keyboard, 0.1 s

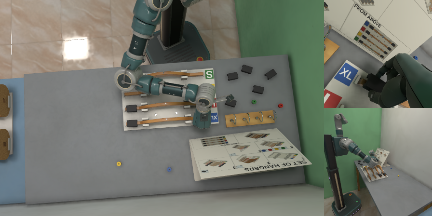R 177 1278 123, -4 99 16, 6 17 -98, 15, tips 16 26 124, 16 67 125, 7 45 63, -10 42 56, -22 42 51. Base. Camera 2119, 0 99 13, 100 1 0

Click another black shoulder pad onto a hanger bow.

> f2 w1 x15
